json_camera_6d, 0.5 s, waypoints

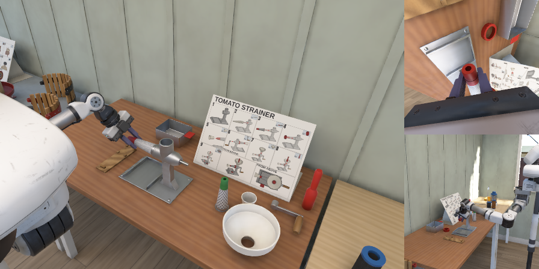R -253 30 1120, 54 63 55, 49 -77 41, 27. Base. Camera 814, 4 -82 -57
{"arm": {"position": [-0.253, 0.030, 1.120], "rotation": [-0.684, -0.045, 0.728, 0.486, -0.772, 0.410], "gripper": 0.027}, "base": [0.000, 0.000, 0.000]}

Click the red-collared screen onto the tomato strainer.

{"arm": {"position": [-0.252, 0.029, 1.119], "rotation": [-0.684, -0.045, 0.728, 0.486, -0.772, 0.410], "gripper": 0.054}, "base": [0.000, 0.000, 0.001]}
